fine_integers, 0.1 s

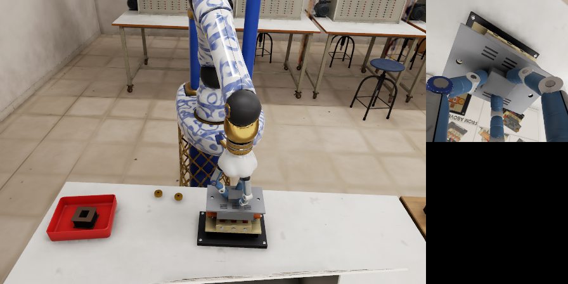R 514 -35 150, -1 0 -100, 22 98 0, 31, tips 0 -22 145, 21 11 146, -21 12 146. Base. Camera 1026 -203 703, -79 16 -59, 18 98 3
51415,-3516,14976,-3406,-31162,-57,3075,0,-2234,14528,2062,1138,14599,-2108,1195,14588,0,0,0

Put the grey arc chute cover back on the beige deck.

51425,-3512,14352,-3416,-31165,-59,1606,0,-415,13689,-634,-74,13098,591,-13,13087,1,6,3
